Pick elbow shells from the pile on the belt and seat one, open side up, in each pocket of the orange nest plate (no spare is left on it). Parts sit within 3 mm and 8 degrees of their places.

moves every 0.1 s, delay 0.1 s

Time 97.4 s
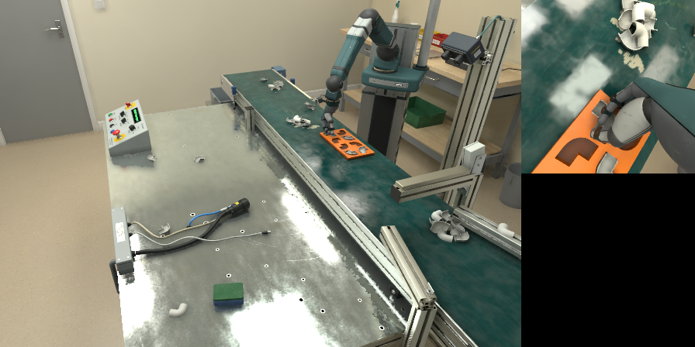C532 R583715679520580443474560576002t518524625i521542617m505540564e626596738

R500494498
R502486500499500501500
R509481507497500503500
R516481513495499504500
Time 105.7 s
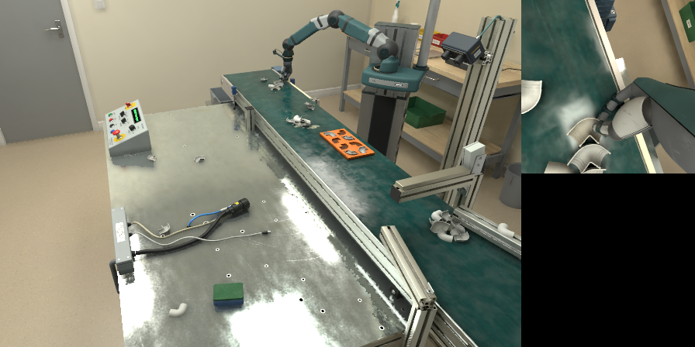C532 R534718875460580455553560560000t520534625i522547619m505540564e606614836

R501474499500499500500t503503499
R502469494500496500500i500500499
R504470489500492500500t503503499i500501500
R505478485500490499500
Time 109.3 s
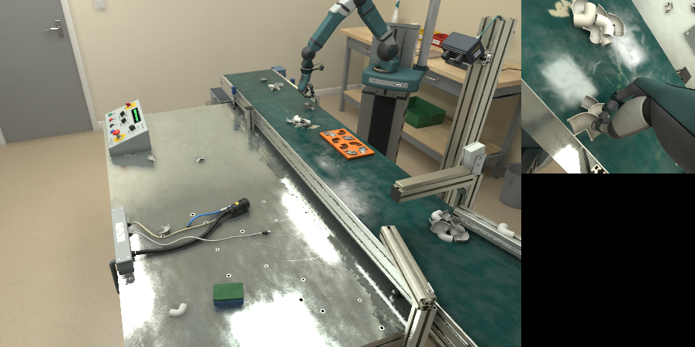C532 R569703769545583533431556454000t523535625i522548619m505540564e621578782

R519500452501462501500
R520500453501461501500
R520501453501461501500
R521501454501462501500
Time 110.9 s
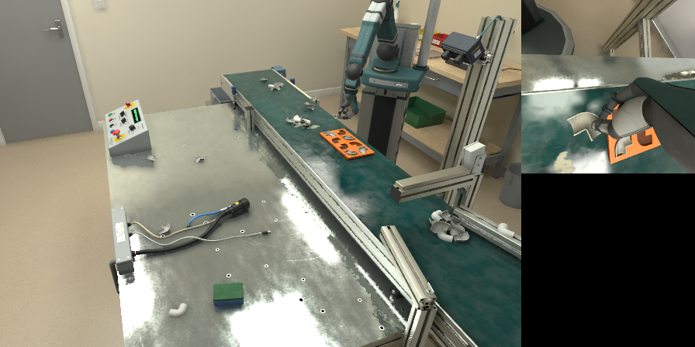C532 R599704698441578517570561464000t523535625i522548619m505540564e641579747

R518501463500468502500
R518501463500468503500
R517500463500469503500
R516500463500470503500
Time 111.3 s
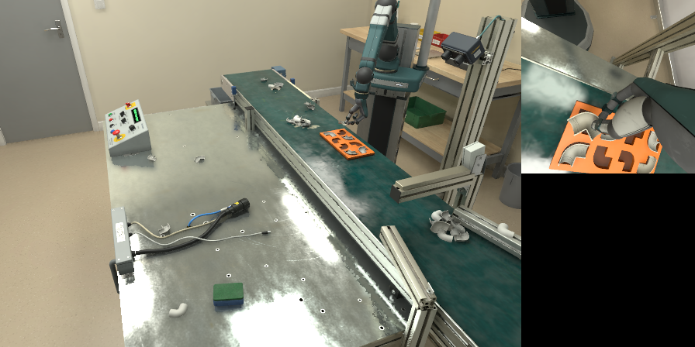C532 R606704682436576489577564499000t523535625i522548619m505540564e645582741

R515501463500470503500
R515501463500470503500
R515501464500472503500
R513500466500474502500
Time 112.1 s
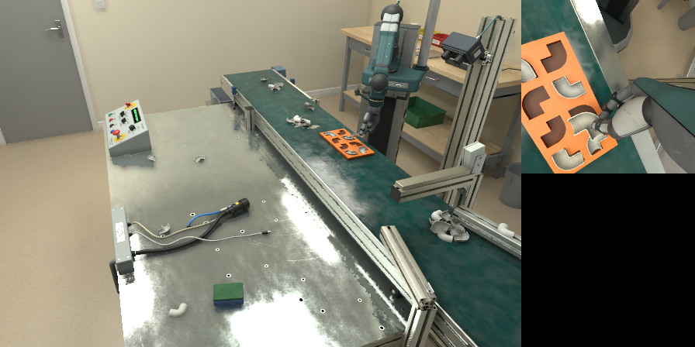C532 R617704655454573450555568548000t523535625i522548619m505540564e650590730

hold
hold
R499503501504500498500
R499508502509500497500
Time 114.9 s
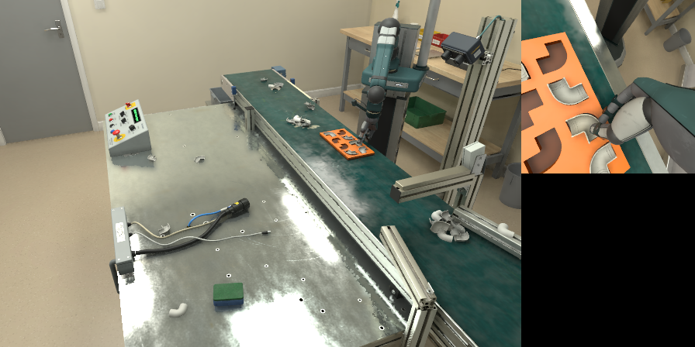C532 R617715656460585466559552561000t522528625i520544620m505540564e647603721

Ri501503501
Rt499498500
Ri501501500
Rt499502500
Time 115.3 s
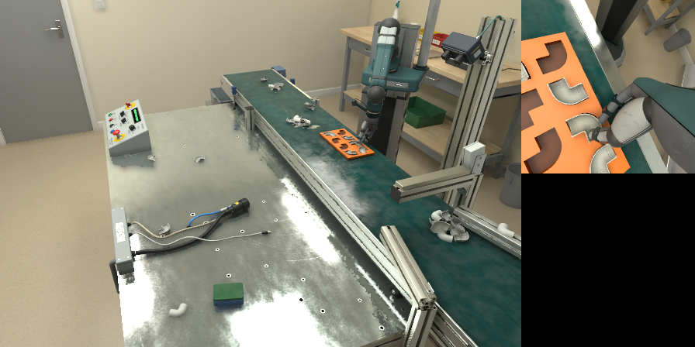C532 R617715656460585466559552561007t521521625i521546620m505540564e647603721

Ri500500499
hold
R501500501
R502499502t499501500
R503494503
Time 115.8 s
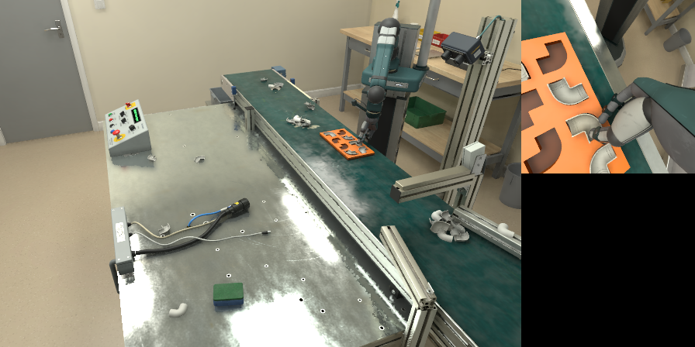C532 R617715656460585466559552561005t520523625i521545619m505540564e647603721

R502486502
R498484500499500500500
R491489497497500501500
R485498495495500502500
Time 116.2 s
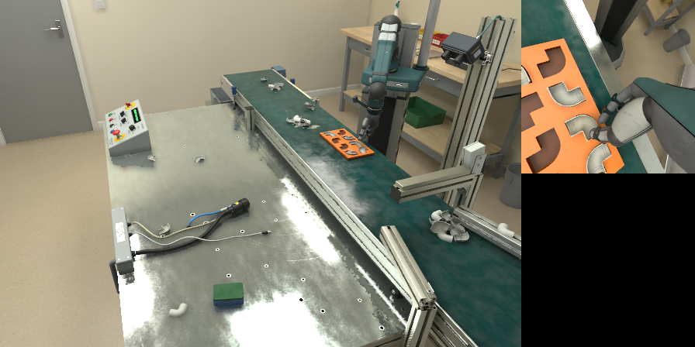C532 R617711657460585466559553561005t519523625i521545619m505540564e648600723

R481503492493500502500
R483505493494500502500
R490505496
R497506499
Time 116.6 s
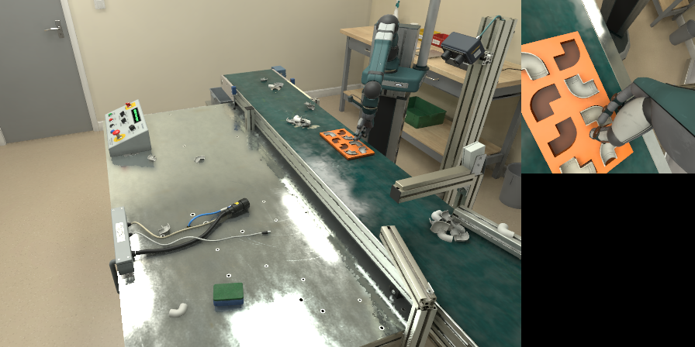C532 R610711654457581459558559557005t519523625i521545619m505540564e645600724

R500509499499500500500
R500509499
R499508498
R499505498i500499501
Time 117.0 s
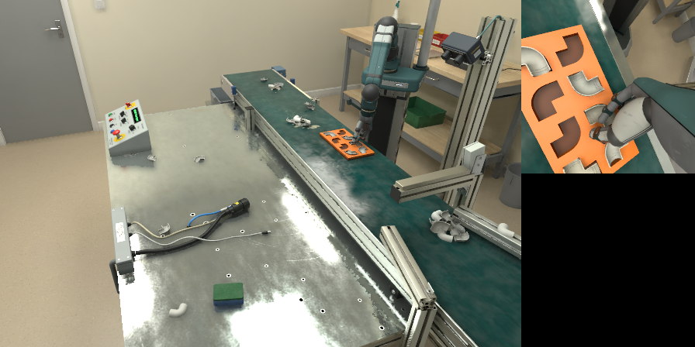C532 R609714653457580458557560556005t519523625i521545619m505540564e644602723

R499504498i500500501
R500498497i500501501
R502487497499499500500i500505503
R510477496496498502500i500505503
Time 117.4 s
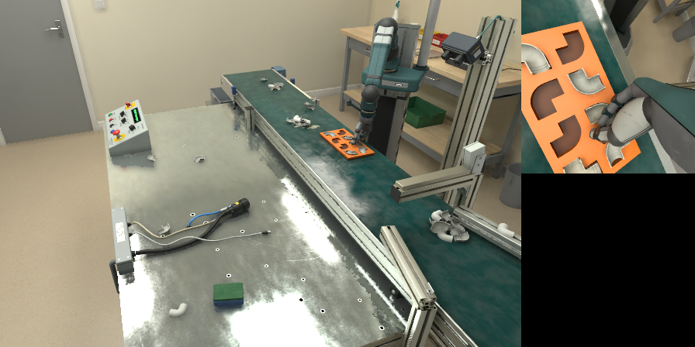C532 R609715653457580458557560556003t519523625i520542618m505540564e644603722

R522476494491496503500
R524482493490495504500i500501500
R515491495i500499500
Ri500499499
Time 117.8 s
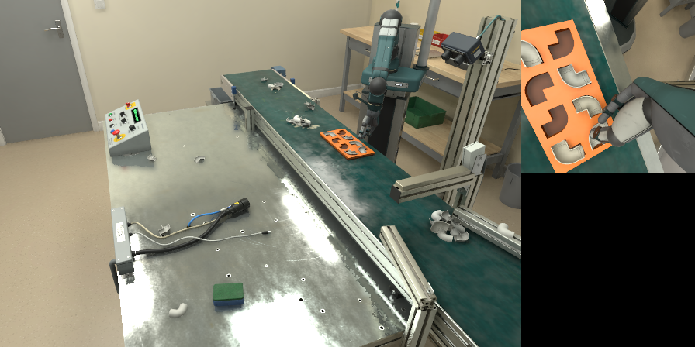C532 R616706650456574448552568552005t519523625i520546620m505540564e649595726

hold
hold
R496500509500502500500
R490500520500504500500
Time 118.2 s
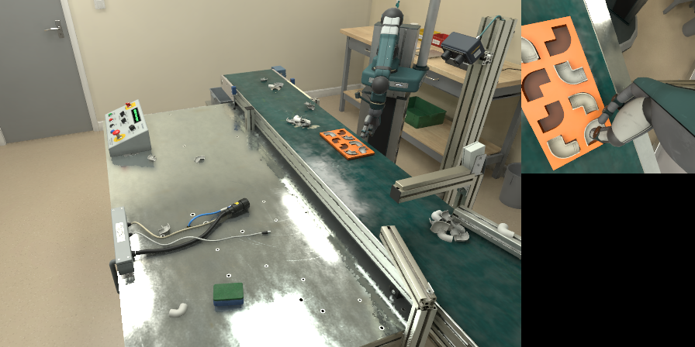C532 R617705649456573447552568552005t519523625i520545619m505540564e650594727

R481500536500507500500
R475500547500509500500
R471500554500511500500
R470500555500513500500
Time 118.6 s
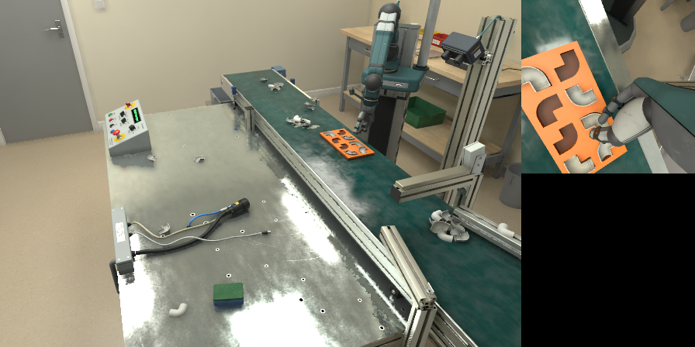C532 R610705663452573451556569547005t519523625i520545619m505540564e647588733

R470500556500514500500
R470499556500514499500
R470499556501515499500
R469500556500515499500
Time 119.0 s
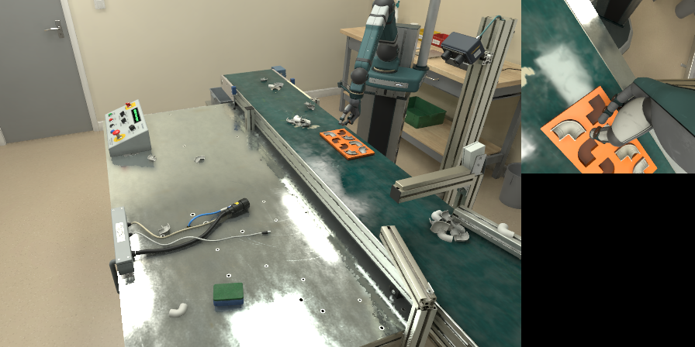C532 R598705686444572460564569535005t519523625i520545619m505540564e642582744

R469501556500516500500
R469500556500517500500
R469500556500517499500
R468500556500517499500
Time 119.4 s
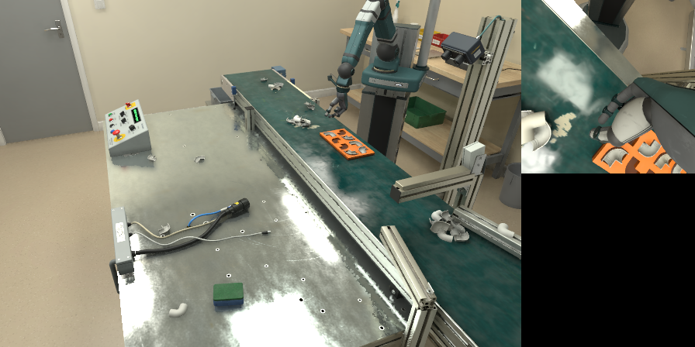C532 R585705709436573474570569520005t519523625i520545619m505540564e636578753

R468500556500518500500
R468500556500518500500
R468499556500518500500
R467499557500518500500
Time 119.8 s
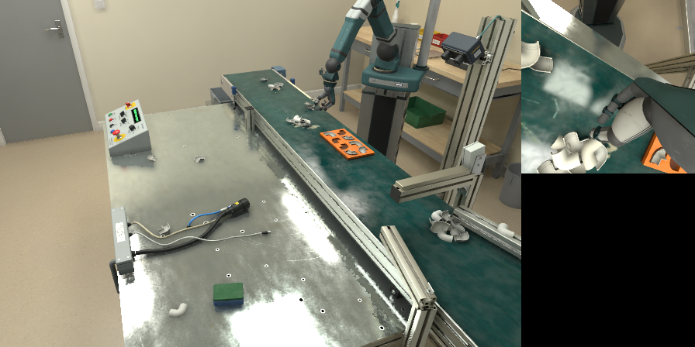C532 R572705732432573490573568502005t519523625i520545619m505540564e630577763

R467500557500518500500
R467500557500518500500
R467500556500518500500
R467500556500518500500
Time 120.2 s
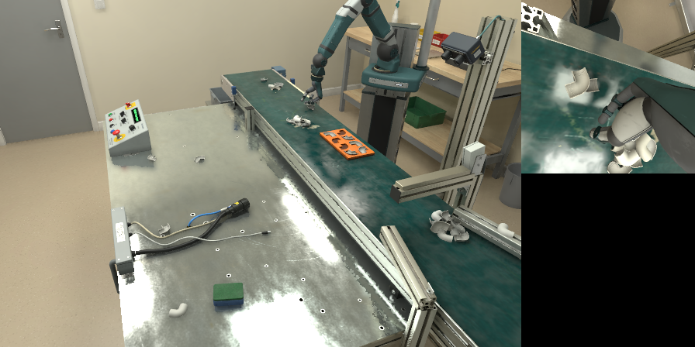C532 R559705756432573507571568483005t519523625i520545619m505540564e624578773

R467500557500517500500
R467500558500516500500
R467499558500516500500
R467500558500515500500
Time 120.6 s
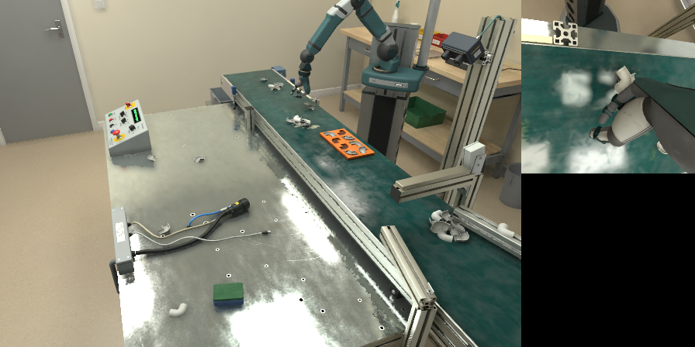C532 R546705779436573523565568466005t519523625i520545619m505540564e617581782

R467500557500515501500
R467500557500514501500
R467499558500513501500
R467500558500513500500
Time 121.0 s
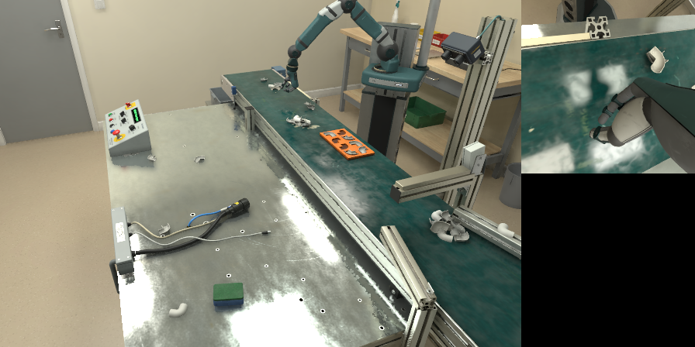C532 R532705803442573536557568453005t519523625i520545619m505540564e609588792

R468500557500512500500
R470500554500511501500
R477499542500508501500
R484499529500506501500
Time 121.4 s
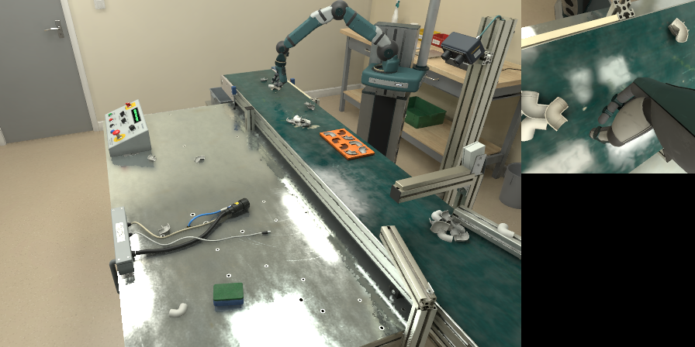C532 R519705826450574545548567444005t519523625i520545619m505540564e602598803

R492500514
R498500505
R500500501
hold
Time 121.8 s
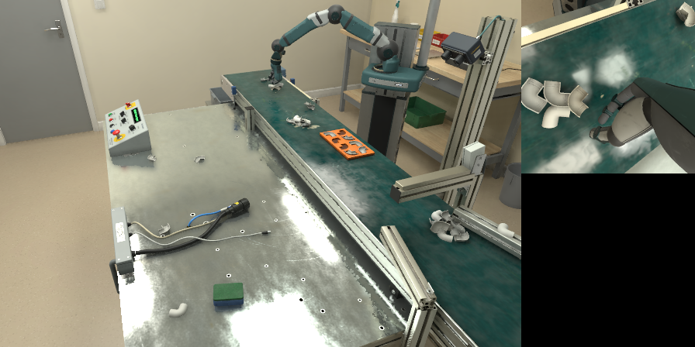C532 R515705834452574548545567441005t519523625i520545619m505540564e599603807

R501501500
R504505502499500497500
R508510505499501494500
R511515507498501493500
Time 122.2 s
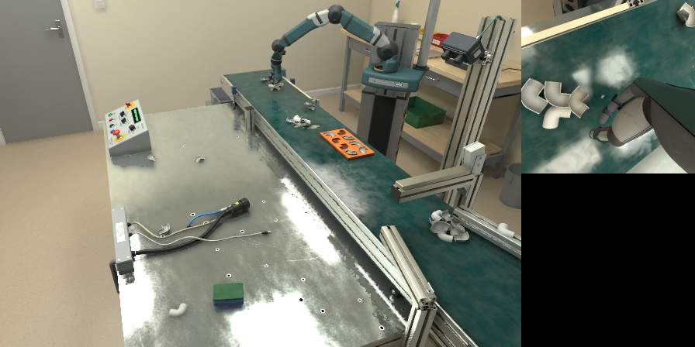C532 R516706834453574547545567441005t519523625i520545619m505540564e599603807

R512518507498501493500
R508518505499501495500
R503517503
R501514501
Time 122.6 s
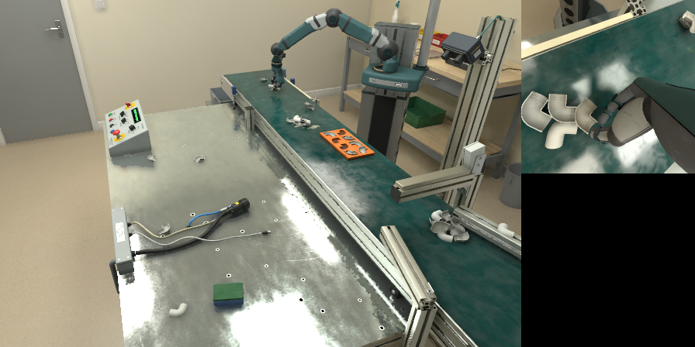C532 R520713837460579546550561439005t519523625i520545619m505540564e597608809

R500511501
R500507502500500500500
R499504502
R499501501500501500500
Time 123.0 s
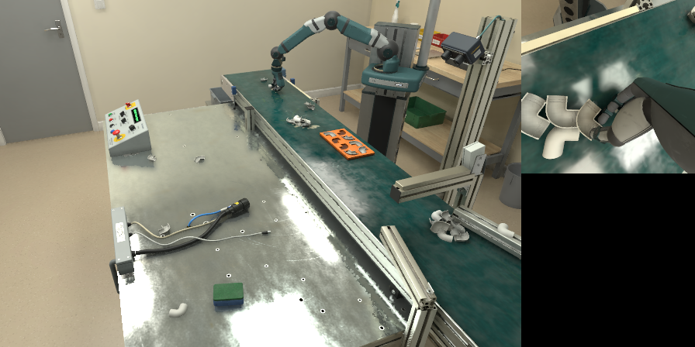C532 R520718837461580546551561439005t519523625i520545619m505540564e596611810

hold
hold
Rt501506500
Rt500507500
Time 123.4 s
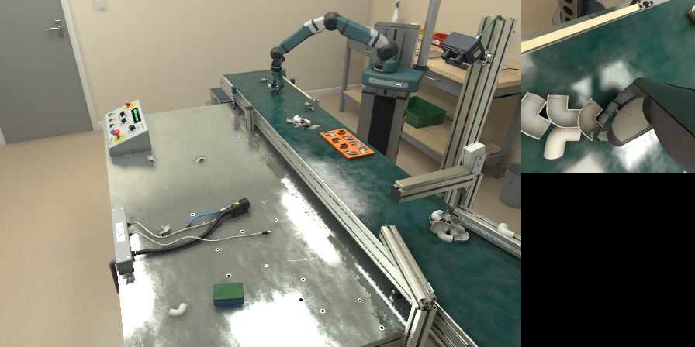C532 R520718838461580547550561438005t519523625i520545619m505540564e595612810

Rt500507499
Rt500508499
Rt501508499
hold
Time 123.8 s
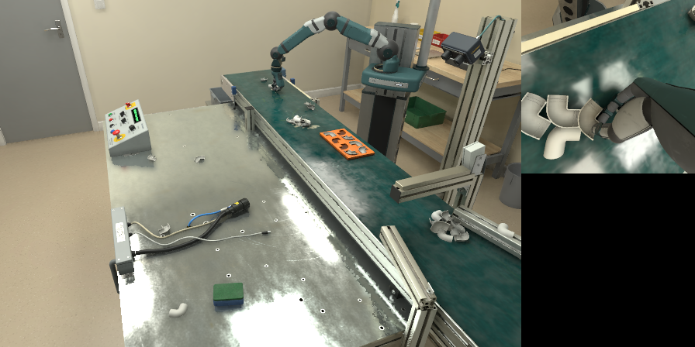C532 R520718838461580547550561438000t519532625i520545619m505540564e595612810

Rt501508498
Rt502507498i500499500
Ri500498500
hold
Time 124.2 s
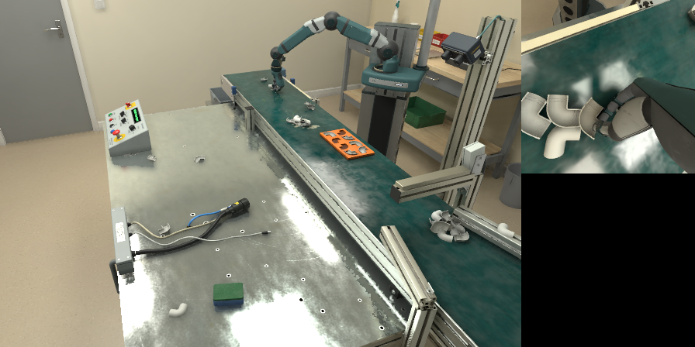C532 R520718838461579547550561438000t520534625i520546620m505540564e595612810

Ri500496499
Ri500496498
R500500500
R500496500
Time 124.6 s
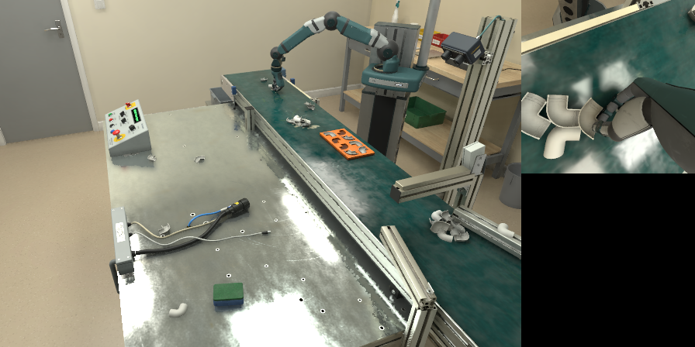C532 R520718838461580547550561438000t520534625i521545620m505540564e595612810

R500491500
R500483500
R500475499
R502471494500502500500
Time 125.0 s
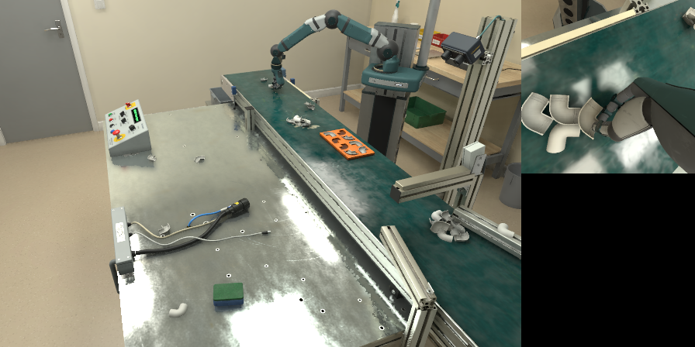C532 R520713838461579547550561438000t521534625i521545620m505540564e596610810

R504471487500504500500
R506479483500505499500
R505487484500505499500
R503495490
